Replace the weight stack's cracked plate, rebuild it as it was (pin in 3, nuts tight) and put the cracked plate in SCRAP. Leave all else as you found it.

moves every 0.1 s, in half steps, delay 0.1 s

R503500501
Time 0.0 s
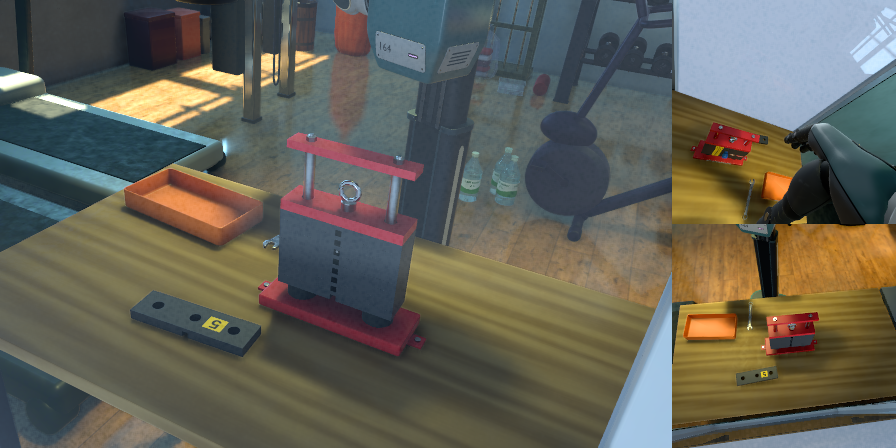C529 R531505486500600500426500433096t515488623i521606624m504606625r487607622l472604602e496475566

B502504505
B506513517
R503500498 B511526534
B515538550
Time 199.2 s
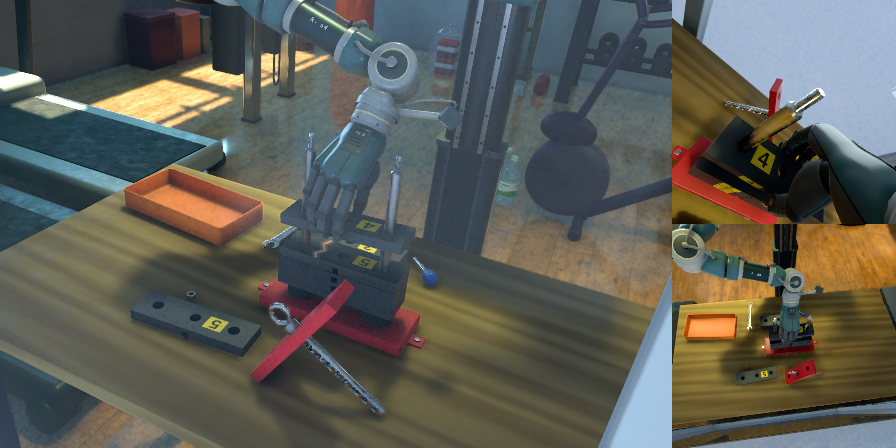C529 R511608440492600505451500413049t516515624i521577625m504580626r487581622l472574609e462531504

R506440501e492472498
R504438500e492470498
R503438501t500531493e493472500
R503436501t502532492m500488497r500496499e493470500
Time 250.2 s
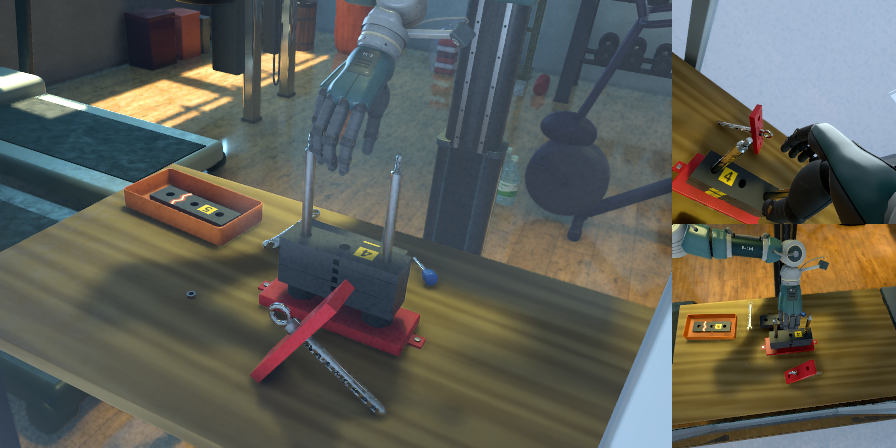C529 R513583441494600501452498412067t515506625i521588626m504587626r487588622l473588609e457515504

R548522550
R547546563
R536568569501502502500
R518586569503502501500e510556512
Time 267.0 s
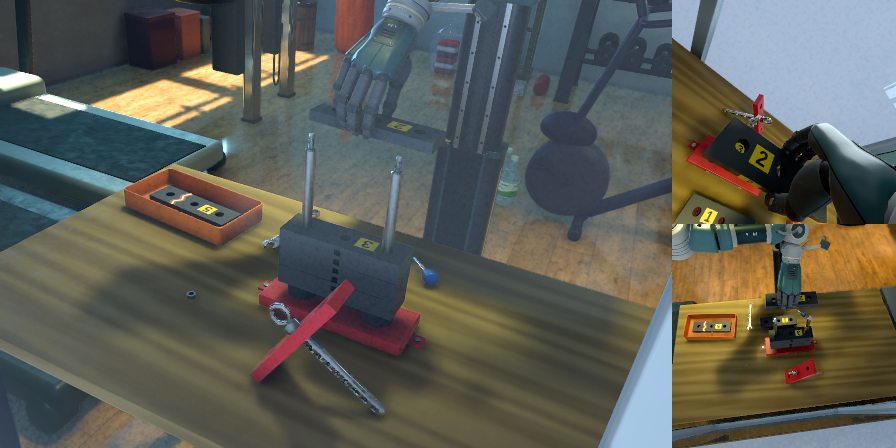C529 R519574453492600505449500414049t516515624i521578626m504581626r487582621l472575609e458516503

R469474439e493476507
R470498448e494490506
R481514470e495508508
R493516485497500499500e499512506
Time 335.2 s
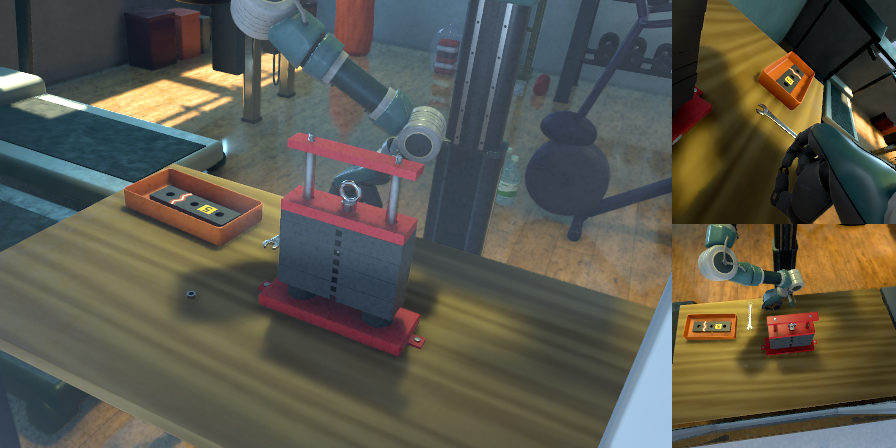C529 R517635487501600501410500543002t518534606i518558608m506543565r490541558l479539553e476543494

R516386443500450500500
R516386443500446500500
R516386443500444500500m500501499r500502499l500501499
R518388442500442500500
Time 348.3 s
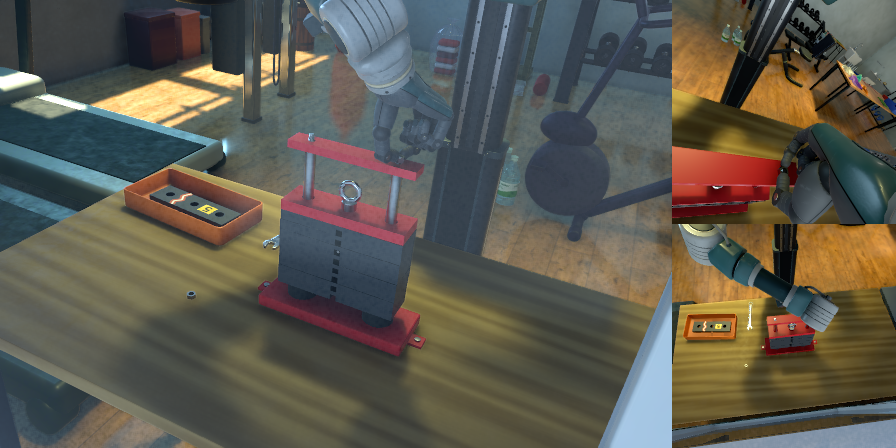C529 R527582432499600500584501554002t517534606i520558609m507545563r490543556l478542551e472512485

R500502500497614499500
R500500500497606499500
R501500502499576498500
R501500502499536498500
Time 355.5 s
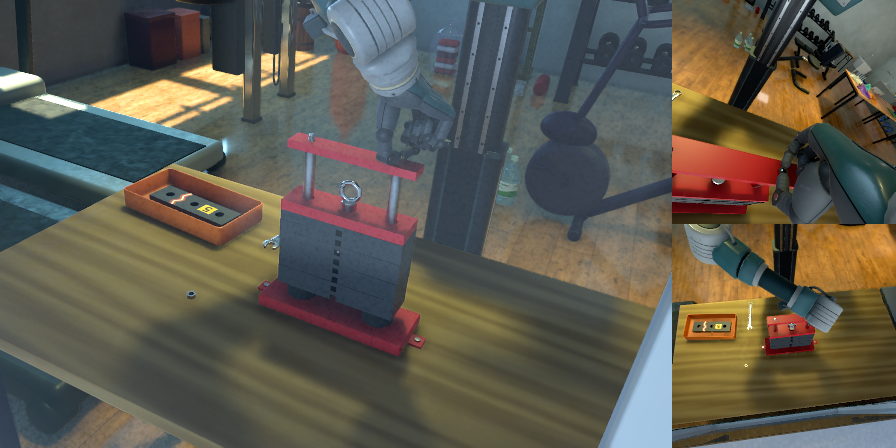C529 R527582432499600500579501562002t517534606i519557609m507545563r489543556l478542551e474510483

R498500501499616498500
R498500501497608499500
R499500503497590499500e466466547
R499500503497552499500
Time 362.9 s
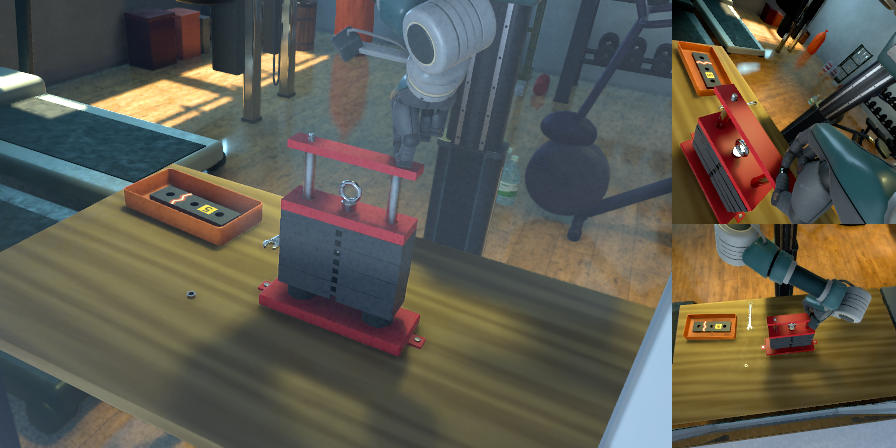C529 R527582433499600500511500599002t518534606i518558609m507545563r490542556l478541551e488512473

R499502498499622498500e422516561
R497502499499622498500
R497502499500622500500
R496502500500622500500
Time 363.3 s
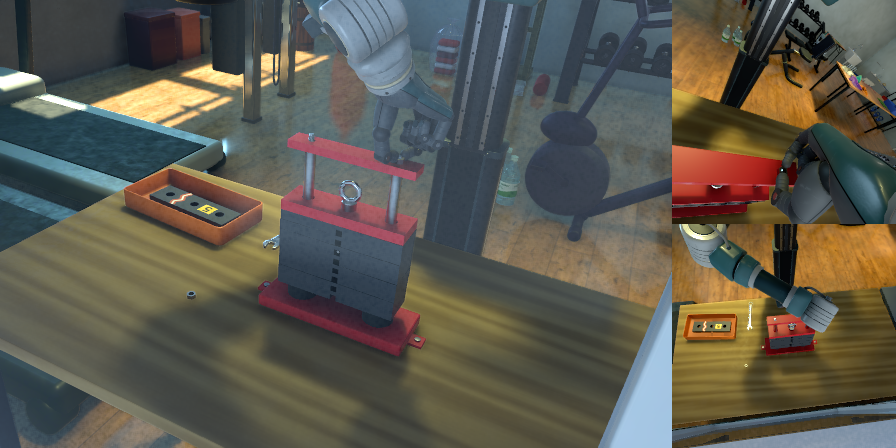C529 R527582432499600500584501555002t518534606i518558609m507545563r490542556l478541551e472514485

R496502500498616501500
R497502502497608499500
R499500503498576497500
R499500503498534497500t501506497i502491494r500501500
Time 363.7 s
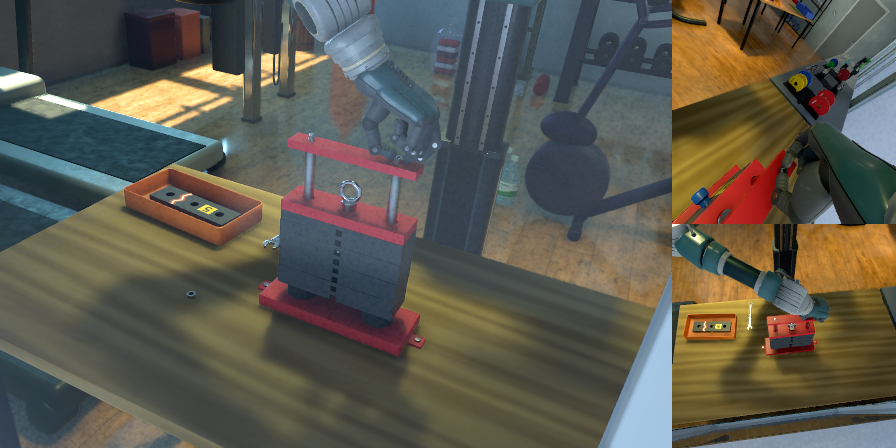C529 R526582432498600500597502474002t518534606i518558609m507545563r490542556l478541551e459510500

hold
hold
R499500503498496501500t500504498i501493496
R499500503499490503500t500501500i500498500
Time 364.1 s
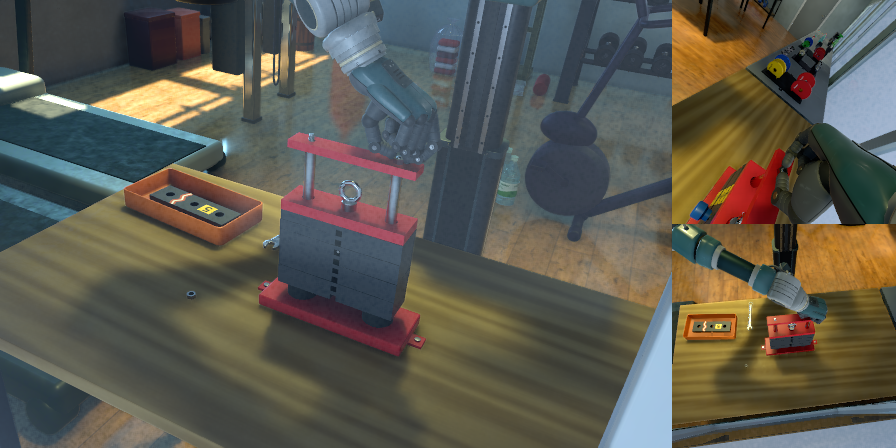C529 R526582432500600500592500460002t518535606i518558609m507545563r490543556l478541551e458508503

R499500503498476501500t500499500i500501500
R499500503500456500500t500498500
R500502500500424500500t500497500i500502499
R504502500500398500500t500496500i500502499
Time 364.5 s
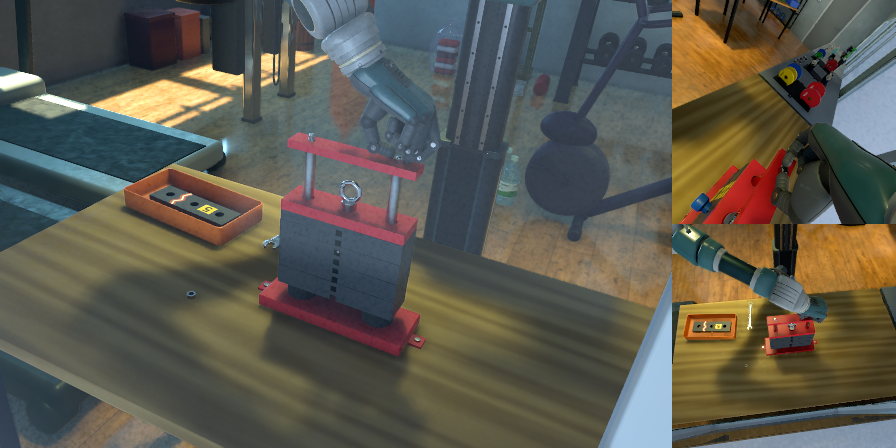C529 R526582432499600500597501477004t518534606i518561609m507545563r490543556l478541551e459510501

R506500499500386500500t500494500i500506499m500499503r500499502l500499501
R504498500498382501500t499496501i499505499m500499507r500498506l500499504
R504498502500380500500m500498507r500499504l500499503e581494423
R505498504501382502500i500500499m499499507r500497504l501499505
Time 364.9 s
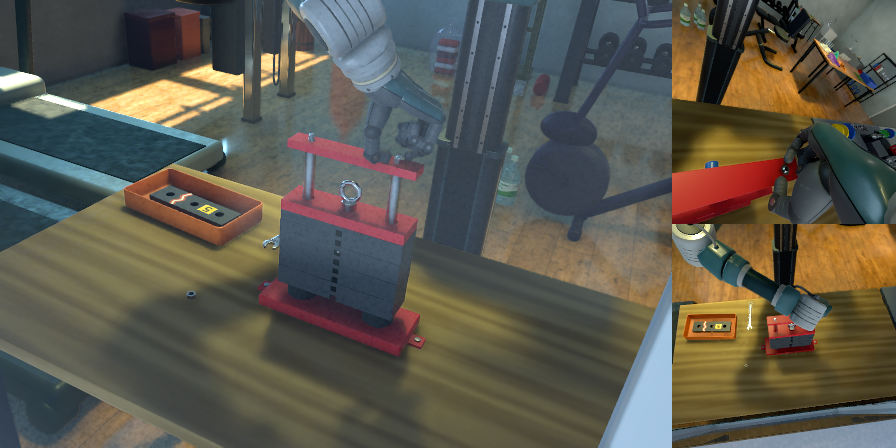C529 R526582432500600499578500563012t518528606i517567608m507544567r490541560l478540554e475514482

R504498502499382503500i500499500m499500505r500498504l501499504
R502498503499382503500l501499504
R502498503499382503500
R501500502499382503500m500500501r500501502
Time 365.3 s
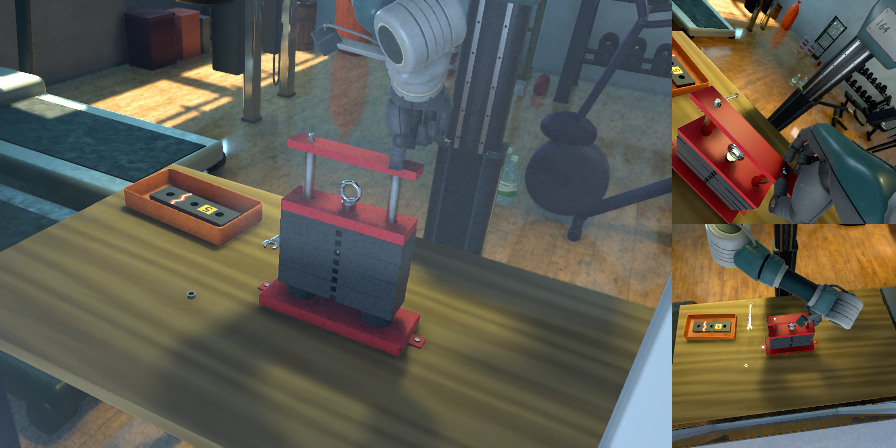C529 R526582433501600500513500599012t517528607i517566608m506543573r490539564l479539558e487512474

R501498502499382503500e537446477
R501498502498382501500
R499498503498382501500
R499500503501382502500e498454504
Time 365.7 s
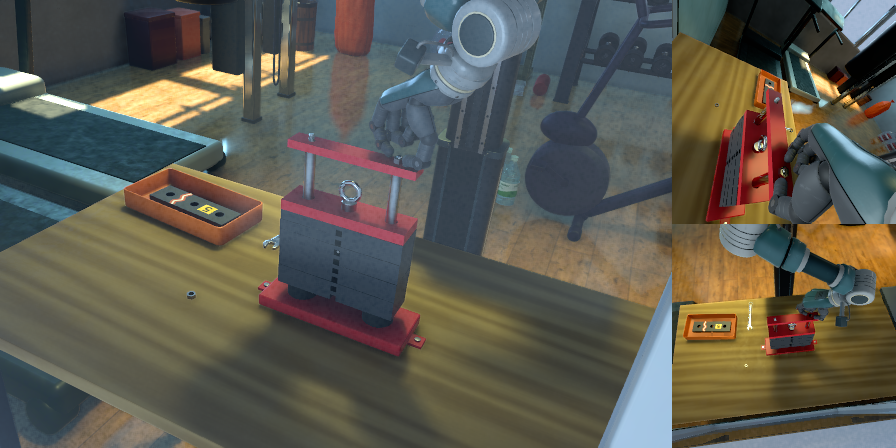C529 R526582433500600500433500574012t517528607i517566608m506543574r490540566l479539559e494503470

R498500501501382502500e481464512
R500500500500384500500
R501500502500384500500e453474530
R501498502500382500500e431496544
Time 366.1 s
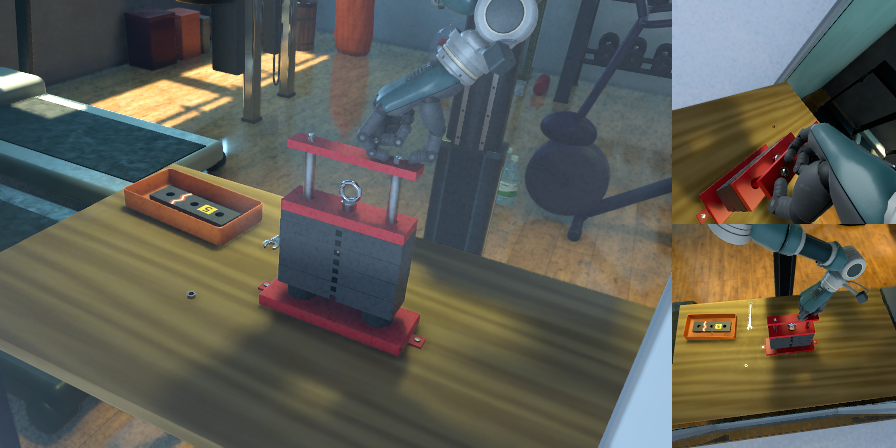C529 R526582432500600500400500496012t517528607i517566608m506543574r490540566l479539559e490495472

R501498502500382500500
R500500500500384500500
R502500499500384500500
R503498498499384498500
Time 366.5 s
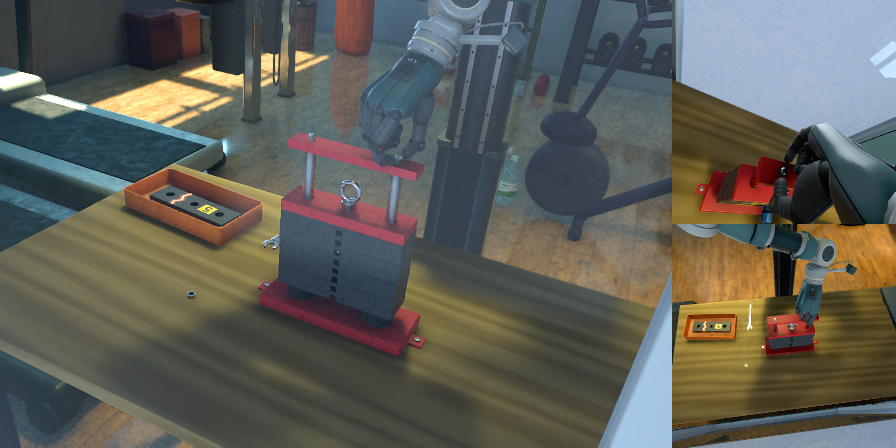C529 R525582433499600501438500421012t517528607i517566608m506543574r490540566l479539559e476491482

R503498498499384498500
R502498499499390498500e473456548
R502498499499430498500
R502496496
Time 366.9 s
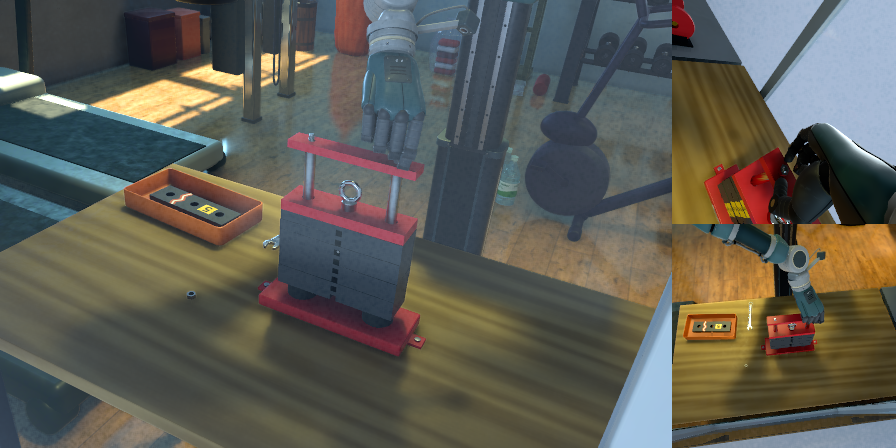C529 R525582433498600501518501402012t517528607i517566608m506543574r490540566l479539559e466484494

R503498498499498498500
hold
hold
R501500502500502500500t500503500i500497500
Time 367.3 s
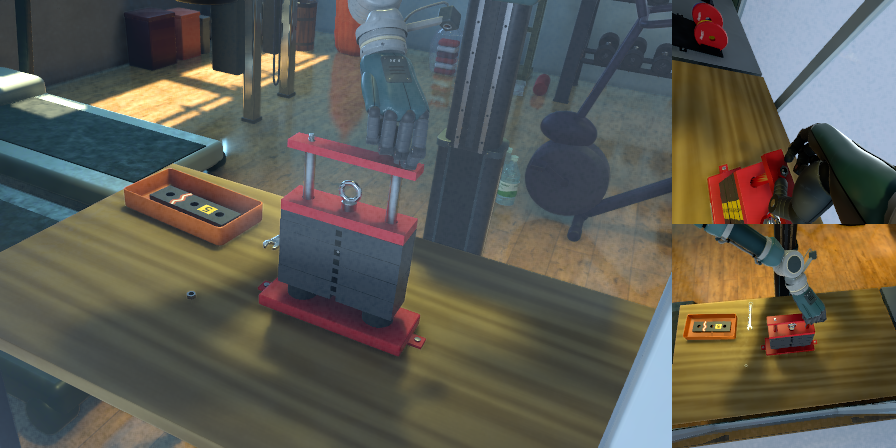C529 R526582432499600500529500404012t517528607i517566608m506543574r490540566l479539559e466482496

R503502501500504500500t500505500i500495500e493510504
R503500501500508500500i501495500e490520506
R503500501501510502500i501495500e489522505
R503500501500510500500i501495500
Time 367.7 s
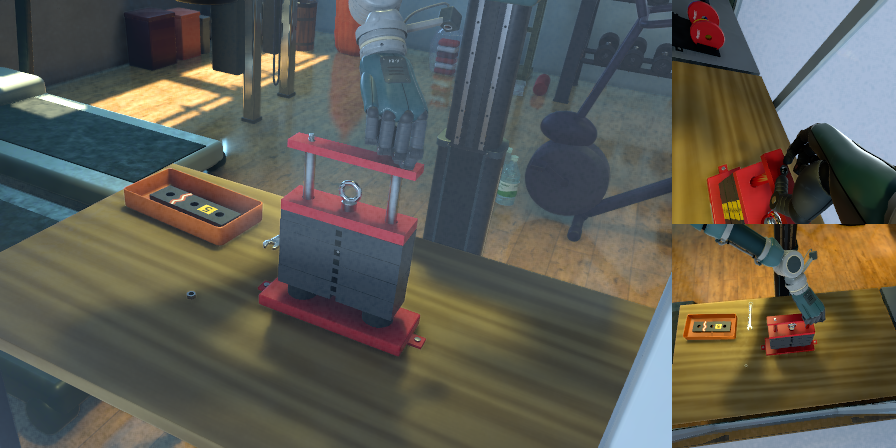C529 R525582432499600500526500403006t517532607i518563608m506543574r490540566l479539559e465485496

R503500501500510500500t500501500i500495500e490522506
R504500502500510500500t500502500i500499500e492524505
R502500503500514500500t500503499e492524505
R502500503500522500500t501501499i501496498
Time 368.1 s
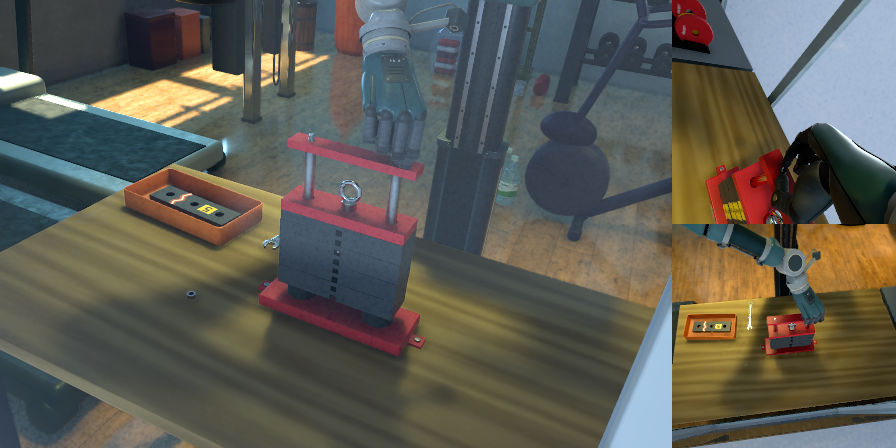C529 R525582432499600500519500402002t517534607i518559609m506543574r490540566l479539559e463489497

R503500501500532500500t501504497i501492496m500500498r500500498l500500498
R504500502501550502500t501508495i502488493m500500497r500500497
R504500502501572502500t501509495i502488493m500500497l501500497
R504500502500594500500t501510495m500500497r500500497l501501497
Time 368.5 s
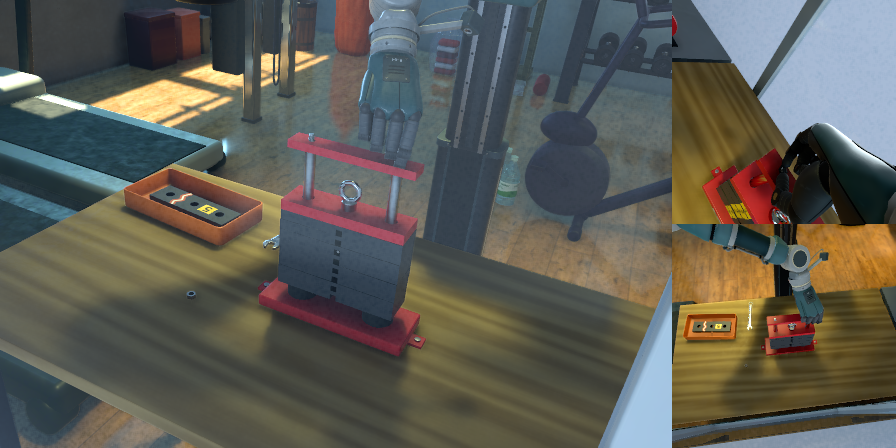C529 R525582432500600500494500400001t518534606i518558608m506543572r490540564l478539558e464494495

R504500502498610501500m500500497r500500497
R506502501501618502500m500500497l500501498e573530428
R504500500501618502500m500500497r500500497l500500498
R504500500501618502500
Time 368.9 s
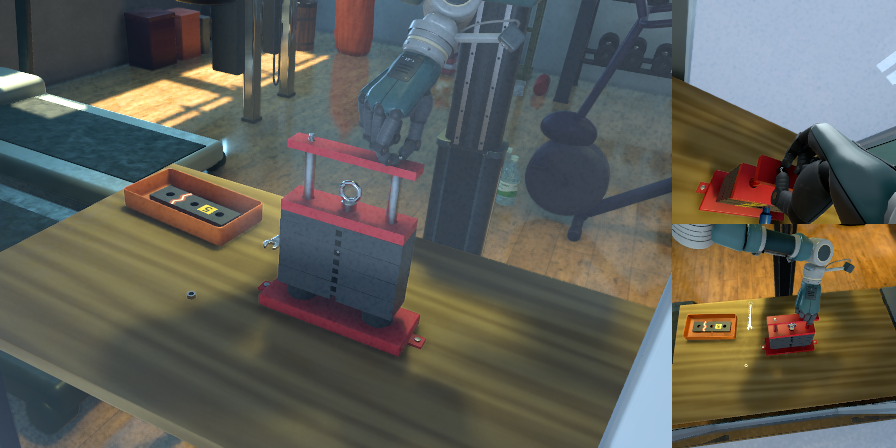C529 R525582433500600500427500432001t518534606i518558608m506543568r490540561l479540555e475500482

R504502500500618500500m500500497r500501497l500501498e562526456
R503502498500620500500e562500459
R503502498501620502500e555490468
R503500498501620502500m500501498r500501499l500501499e542492476
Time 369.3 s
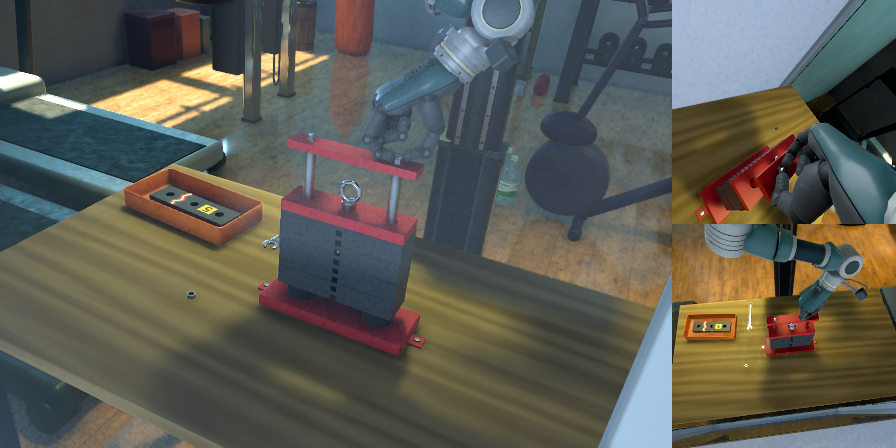C529 R526582433500600500401500512001t518534606i518558608m506543565r490541558l478541552e488505473

R502500496500620500500e526504486
R501500494498618501500
R500500496498618501500i503488493m500501499r499501499l500500499
R500500496497620499500
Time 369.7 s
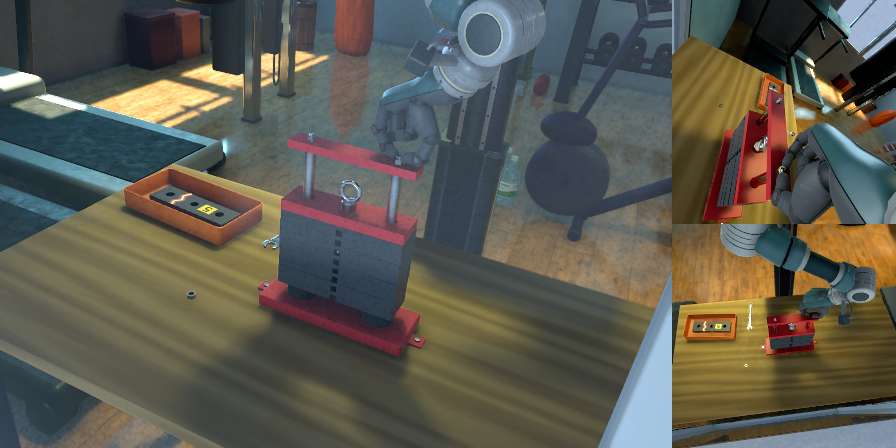C529 R527582433499600500445499583002t518534606i518558608m506544563r490542557l478542551e493506470

R498500497499620498500
R496502498499620498500
R496502498499620498500
R497502499498620501500e425504557
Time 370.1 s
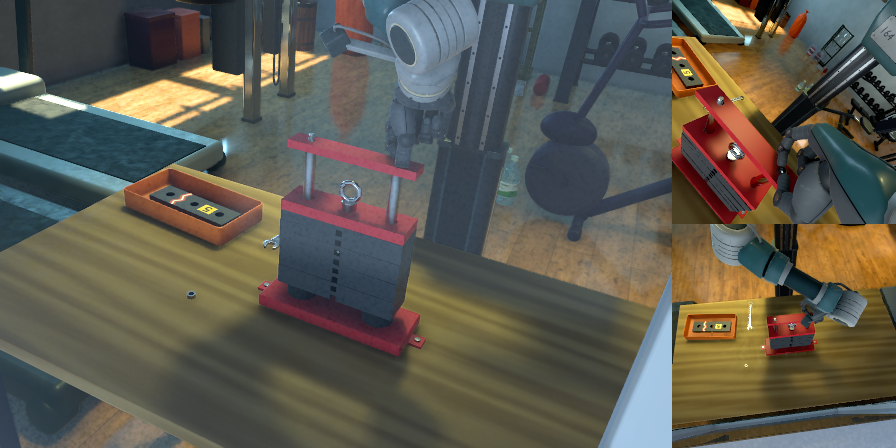C529 R527582433499600500528500596001t516534606i526556608m506545562r490542556l478542551e485511475

R496502500498620501500
R496502500499620498500t505510495r500501500
R496502500499618498500
R498500501497608499500
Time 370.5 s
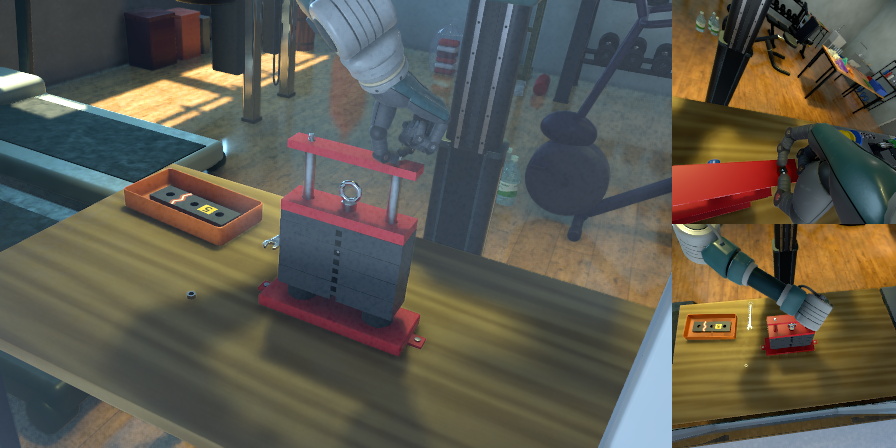C529 R526582432499600500591501541001t515535606i526556607m506545562r490542556l478542551e469511488

R499500498497594499500t504511495i495489494
R501498494497582499500i496490494
R503498493497570499500
R501498490496556500500t499507497i498493497
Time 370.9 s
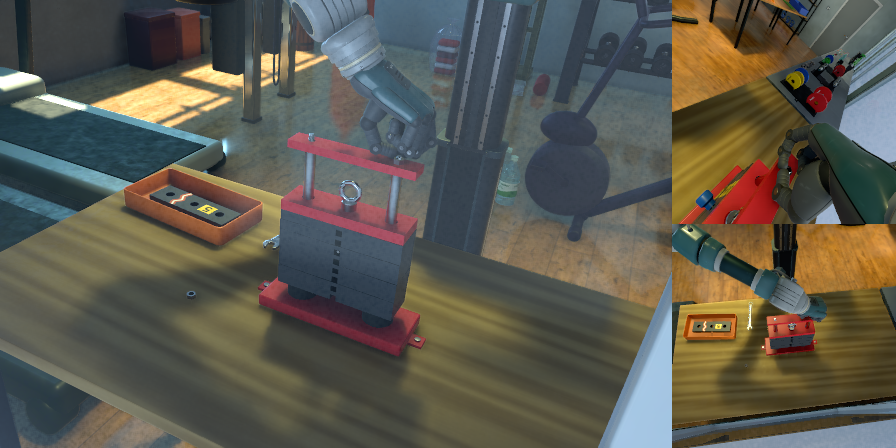C529 R526583434499600501596501472000t520540604i523551606m506545562r490543556l478542551e459507500

R497498488497544499500i500493496
R497498488497526499500t499508497i500493496e501468502
Ri500492496
hold
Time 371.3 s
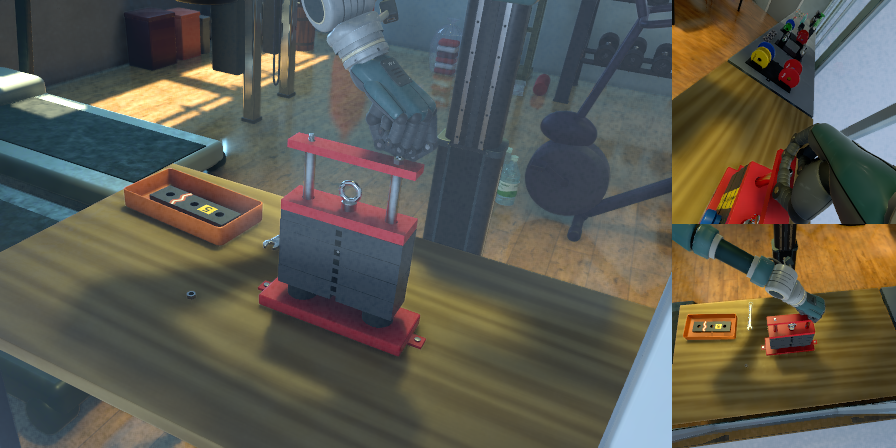C529 R527582434500600500583501444000t518540604i519550607m506545562r490543556l478542551e458498502

Rt501509496
hold
Rt500505498i501497497m500500502r500499502l501499501
Rt499496501i499508500m500499507r501496504l501498505
Rt499490502i498515501m500499510r500498508l500499506
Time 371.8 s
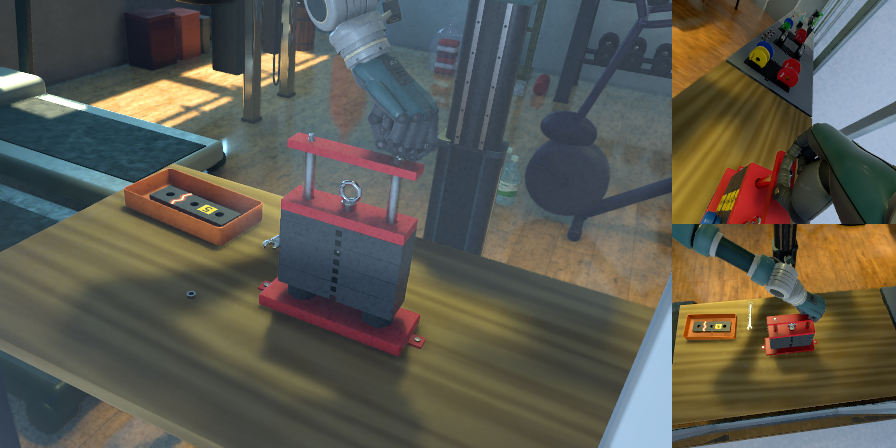C529 R527582434500600500583501444000t518540605i519550607m506545563r490543557l478542551e458498502

Rt499491501i498515501m500499508r500499507l501499507
R496498486498500501500t500492502i498514503m500500505
Rt500496500i498511502r500500502l501499503
Rt500498501i499502501m500500502r500500501
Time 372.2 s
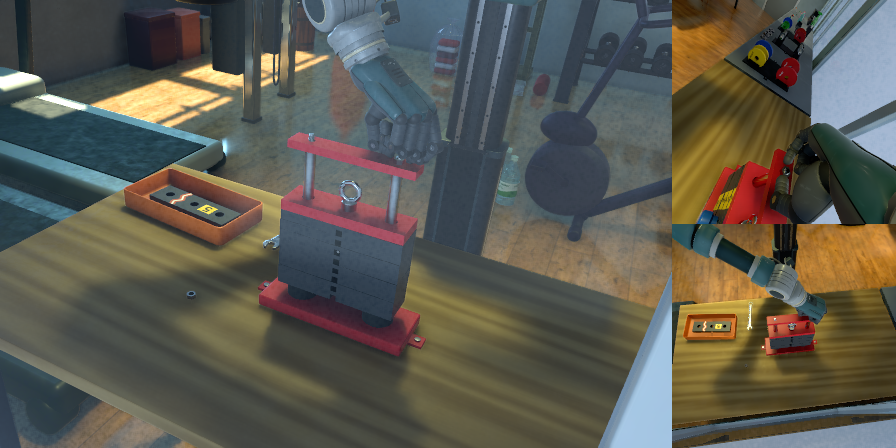C529 R526582432499600500582500443008t517531606i518565607m506543573r490540565l479540559e458498501

Rt500499500m500500501r500500501
R503496505i500497500
hold
hold
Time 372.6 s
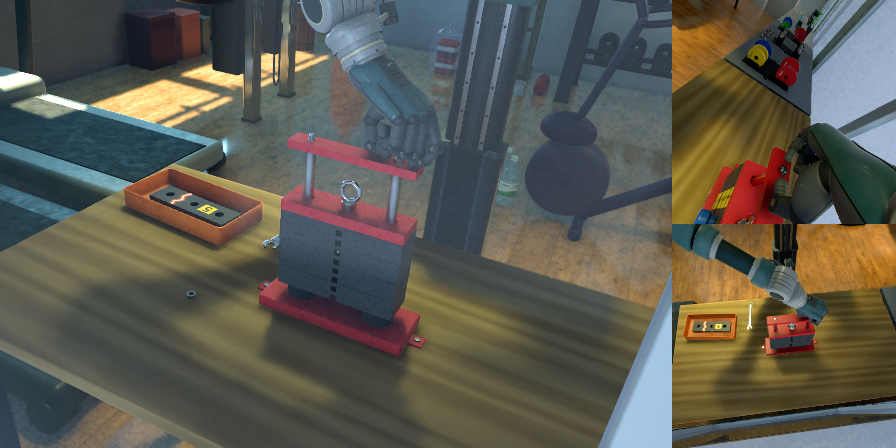C529 R525582432499600500582500443012t518528606i517567608m506543574r490540566l479539560e458497502

hold
hold
hold
R507498503
hold
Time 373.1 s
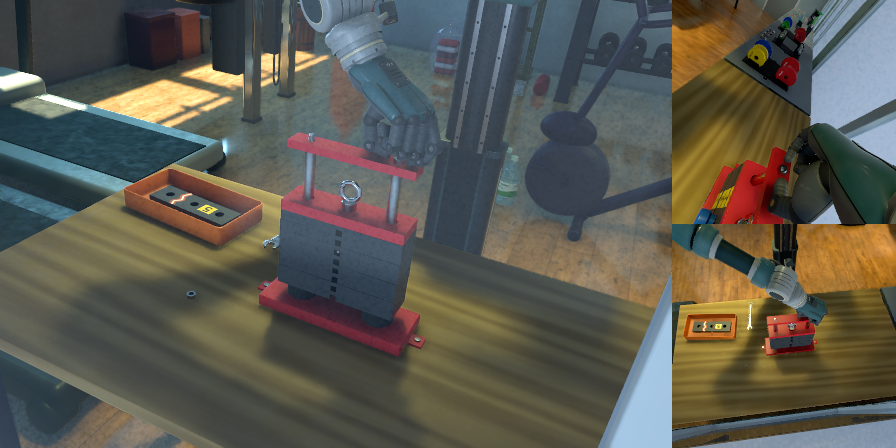C529 R525582432499600500582500443012t518528606i517566608m506543574r490540566l479539560e458498502

hold
hold
R503500501500496500500
R503500501500490500500
